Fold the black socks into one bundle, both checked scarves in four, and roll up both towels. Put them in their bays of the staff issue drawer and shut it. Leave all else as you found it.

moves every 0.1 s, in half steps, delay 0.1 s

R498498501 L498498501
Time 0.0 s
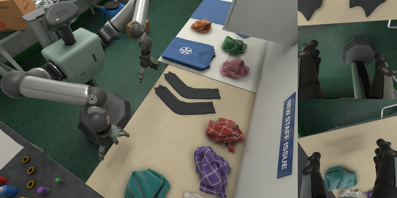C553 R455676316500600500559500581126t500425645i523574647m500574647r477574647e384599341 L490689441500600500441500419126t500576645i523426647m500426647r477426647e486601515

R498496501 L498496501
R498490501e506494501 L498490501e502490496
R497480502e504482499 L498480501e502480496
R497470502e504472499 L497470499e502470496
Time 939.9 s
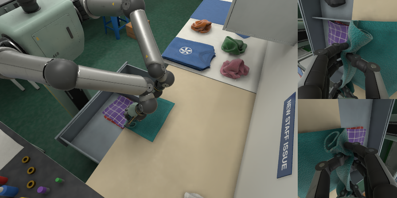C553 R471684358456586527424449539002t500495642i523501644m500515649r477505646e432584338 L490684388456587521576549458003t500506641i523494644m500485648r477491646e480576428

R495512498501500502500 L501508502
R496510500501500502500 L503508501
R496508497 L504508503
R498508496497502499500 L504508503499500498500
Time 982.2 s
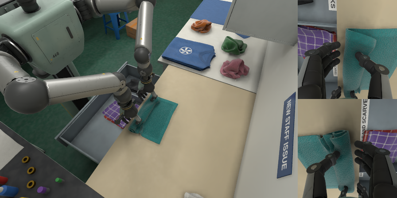C553 R472691355505600500412505547034t500473645i523525647m500525647r477525647e418580314 L491692392501600497588498453034t500527645i523475647m500475647r477475647e492583459

R498508501 L498506501t500499500
R498508501501500502500 L498506501
R498508501 L498504501
R498508501 L498506501
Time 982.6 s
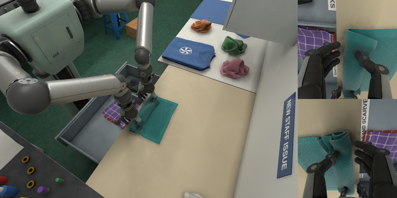C553 R472693355505600500412504548033t500474645i523525647m500525647r477525647e419581314 L491693392501600497588498453034t500527645i523475647m500475647r477475647e492584459

R498508501t500499500 L496506502
hold
Rt500498500 Lt500498501
Rt500498500 L498502501
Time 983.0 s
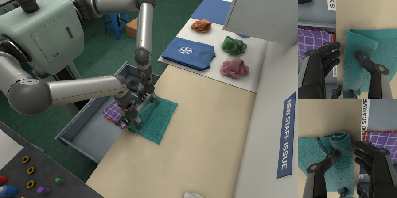C553 R471694355505600500412504547033t500474645i523525647m500525647r477525647e419582315 L491694392501600497588497453034t500527645i523475647m500475647r477475647e492584459

R498500501
Rt500498500
R498502501t500498500 Lt500499500
L496504502
R500504500
R498504501
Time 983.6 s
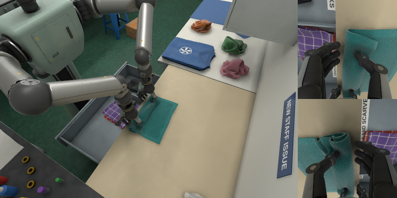C553 R471695355505600500412504547034t500473644i523525647m500525647r477525647e419582315 L491694392501600497588497453033t500526645i523475647m500475647r477475647e492584459

R495502503t500498501 L493504504t500499499
R491500505 L488504507
R489500506 L486504508t500499499
R488500507 L486502508
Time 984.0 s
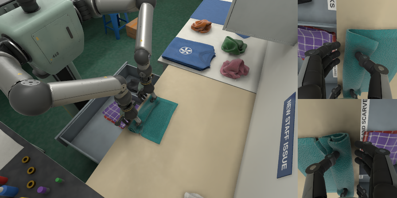C553 R471695355505600500412504547035t500472645i523525647m500525647r477525647e419583314 L491694392502600497588497453034t500527645i523475647m500475647r477475647e492584459

R486500508501500502500 L486502508
R486500508t500501500 L487502509t500497500e499498498
R488500507t500502500 L487502509
R488500507 L486502508
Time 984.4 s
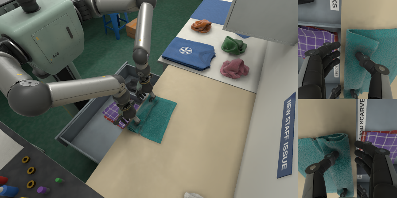C553 R469695357504600500412504548036t500471645i523525647m500525647r477525647e419583314 L489694394502600497588497453035t500528645i523475647m500475647r477475647e492584460

R487500505t500503500 L486502508t500496500
R487500505t500503500 L486504508
R488500507t500503500 L486504508
R488500507t500503500 L486502508t500496499
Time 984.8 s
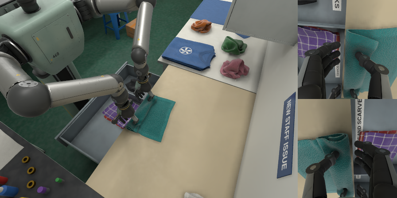C553 R467695358504600500412504548035t500472645i523525647m500525647r477525647e418583313 L487694395502600497588497453035t500528645i523475647m500475647r477475647e492583460

R487500505 L486502508
R487500505t500503499 L486504508
R488500507 L486504508
R488500507 L486502508
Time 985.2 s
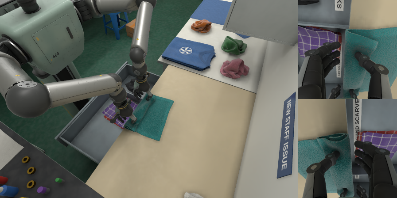C553 R464695359504600500412504548034t500473645i523525647m500525647r477525647e418583313 L485694396502600497588497453034t500527645i523475647m500475647r477475647e492583461

R488500507 L486502508
R489500506e499494498 L486502508t500497500
R488500507 L486502508
R488500507 L486502508
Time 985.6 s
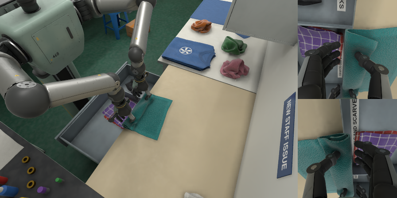C553 R462695360504600501412503548033t500474645i523525647m500525647r477525647e417582313 L482694397502600497588497453033t500526645i523475647m500475647r477475647e493583462

R489500506 L486502508
R489498506t500500499 L488502507
Rt500499500 L491502505
Lt500498500
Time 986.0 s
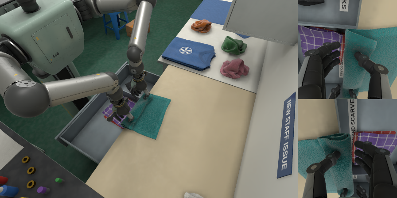C553 R460695361504600500412503548033t500474645i523525647m500525647r477525647e417582313 L480694398501600497588497453033t500526645i523475647m500475647r477475647e493583462

hold
Lt500499500
R498500501501500497500i500501500m500501500r500501500 L495504503500500500500t500499500i500499500m500499500r500499500
R496504502494500489500t500499501 L493506504495500491500t500500499
R495506503490500481500t500498501i500502500m500502500r500502500 L493508504491500482500t500501500
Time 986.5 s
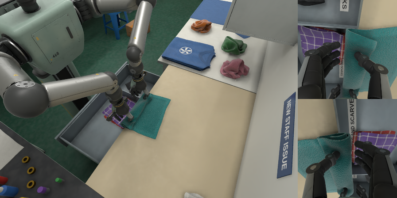C553 R460695361506600500412505548034t500474644i523525647m500525647r477525647e417582312 L480694398503600496588496453033t500526645i523475647m500475647r477475647e493583462

R493506504488500477500t500497501 L491510505489500479500t500502500i500498500m500498499r500498500
R493506504487500475500 L491510505488500477500r500499500
R494506506488500477500t500495501i500502500m500502500r500502500 L493510504488500477500t500503501i500497500m500497500r500498500
R493506504489502479500i500501500m500501500r500501500 L495510503489498479500i500499500m500498500
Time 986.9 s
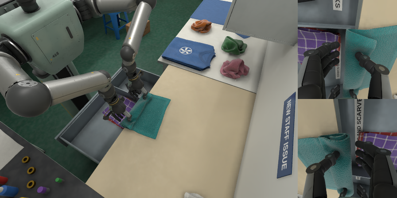C553 R459697362523597491415524546036t500472645i523527647m500527647r477527647e418582313 L479696399519597487586477454037t500528645i523473647m500473646r477473647e493585463

R495506503490500481500t500494500i500503500m500503500r500503500 L495508503490498481500t500505501i500497500m500497500r500497500e500510487
R496508505490500481500t500496500i500501500m500501500r500501500 L495508503490500481500t500504501i500499500m500499500r500499500e500512482
R496508502490502481500i500501500m500501500r500501500 L496510502490500481500t500505500i500499500m500499500r500499500e499514478
R496506502489500479500 L498510501490500481500e499518478
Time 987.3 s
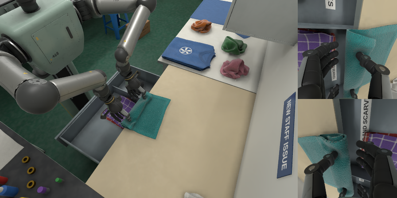C553 R458698362536592483420540544043t500468645i523529647m500529647r477529647e421585317 L478697399533592480582461457041t500530645i523471647m500471647r477471647e493587461

R498506501489500479500 L500508500489500479500e499524478
R499506503490500481500 L500508500489500479500e502538483
R499506503489500479500 L500508500491500480500t500503501e498550488
R499506503490500481500t500501500i500498500m500498500r500498500 L500508500491500480500t500500501i500502500m500502500r500502500
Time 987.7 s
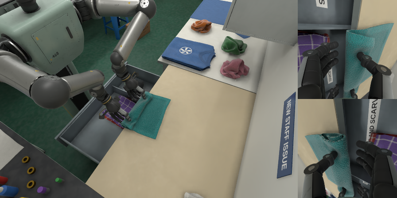C553 R458700362550583476427556541044t500467645i523529647m500529647r477529647e426588324 L479699399547584473575446461043t500532644i523471647m500471647r477471647e492592456

R499504503492500484500t500502499i500499499m500498499 L502504499492500484500i500501500m500501500r500501500
R500502500493502488500t500507498i500496499m500496499r500496499 L502502499493498488500t500494499i500504499m500503499r500504499
R500500500494502489500t500504500i500497500m500497500r500497500e516508539 L501500497494498489500t500497500i500503500m500503500r500503500
R500500500494500489500t500505500i500496500m500496500r500496500e519502544 L501500497494500489500t500495500i500504500m500505500r500504500
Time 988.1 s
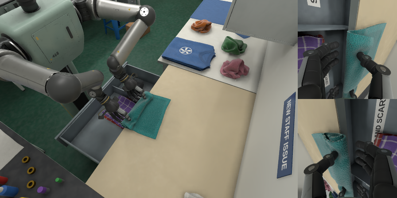C553 R459700362559575470435566538039t500470644i523526646m500526646r477526646e431593332 L480700399556577468568436465040t500531645i523473646m500473646r477474646e492598452

R500500500493500488500e520504555 L502500499494500489500i500503500r500503500
R500500500493500488500t500505500 L499500498494500489500t500495500
R501498502495500491500t500504499i500498500m500498499r500498499 Lt500497500i500502500r500502500
Rt500501500i500499500m500499500r500499500 Lt500492498i500505499m500503499r500505499
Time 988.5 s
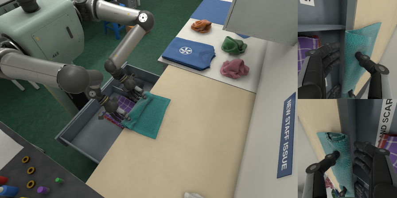C553 R460700361565568467441573534032t500473645i523523646m500523646r477523647e435595342 L480700398561571465563430467033t500528645i523476647m500477646r477477647e490603447

Rt500501500 Lt500497500i500501500m500501500r500501500
Rt500506499i500498500m500497500r500497500 Lt500493498i500503499m500503499r500503499
Rt500501500i500500501m500500501r500500501 Lt500497499i500501500m500500501r500501500
Rt500502500i500499500m500499500r500499500 Lt500493499i500503500m500502500r500503500
Rt500500501i500501500m500501500r500501500 Lt500499501i500497501m500498501r500497501
Rm500501500
Rt500502500i500498500m500499500r500499500 L496498500t500498500i500501500m500501500r500501500
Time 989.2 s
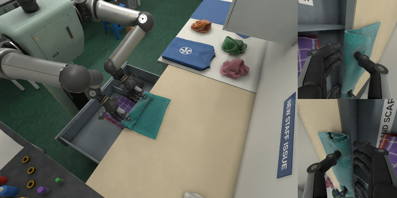C553 R460700361566568467442574534028t500475645i523522647m500521647r477521647e435596344 L480699398562571465563429468029t500526645i523480646m500479646r477480646e490603446

R499498498i500499500r500498500 L499498498t500493498i500505499m500504499r500505499
R501496497t500501500m500499500r500499500 L501496497t500498500i500501500m500501500r500501500
R502494499t500504500i500497500m500497500r500497500 L501496497t500496500i500502500m500503500r500502500
R502494499501500502500t500505500i500495500m500495500r500495500 L499494498t500493498i500503499m500503499r500503499
